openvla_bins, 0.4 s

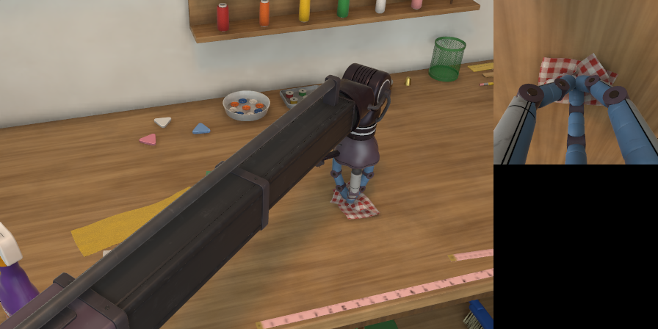R 210 59 1167, 0 80 60, 8 -60 79, 0, tips 0 -8 148, 6 4 149, -6 4 148. Camera 1580, 0 -80 -60

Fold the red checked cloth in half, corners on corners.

131 125 132 128 128 128 93 128 128 128 128 128 128 128 128 128
